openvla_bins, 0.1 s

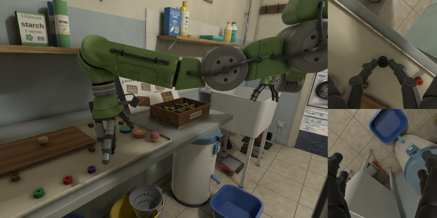R 638 -63 1175, -5 95 30, -100 -2 -9, 126, tips 18 -74 147, 18 74 147, -18 74 147, -18 -74 147. L -137 104 532, 12 95 27, -13 29 -95, 126, tips 18 103 129, 18 -103 128, -18 -16 154, -18 19 154. Base. Camera 331, 5 -95 -31

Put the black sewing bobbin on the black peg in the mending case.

128 128 128 128 128 128 255 128 128 128 128 128 128 128 128 128 128 128 128 135 115 136 128 124 127 255 128 128 128 128 128 128 128 128 128 128 128 128 128 128 128
